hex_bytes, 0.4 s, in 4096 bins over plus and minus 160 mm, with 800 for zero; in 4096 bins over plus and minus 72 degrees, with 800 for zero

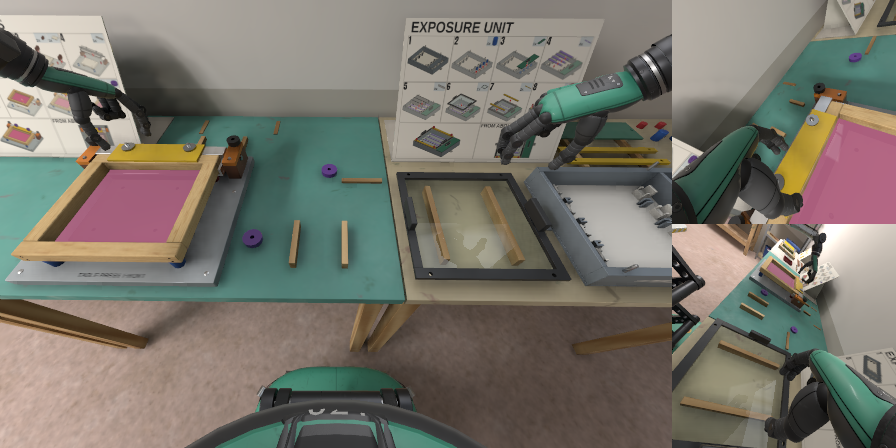R 338 283 337, 0 100 0, -96 0 26, 63, tips 15 8 124, 24 86 126, 6 86 126, -10 40 66, -21 39 59. L -445 317 448, 6 97 -22, -54 -15 -83, 65, tips 15 -9 124, 24 -87 126, 6 -90 125, -10 -40 66, -21 -39 59. Base. Head 0 46. Camera 442, 0 82 57, 100 0 0

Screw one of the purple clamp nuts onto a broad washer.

80080080080080080057A800800800800800800800800800800800800800800800C9C8128CE83C7B68686EB8007E67FF80080C8007FF813801800800800800800800800800800800800
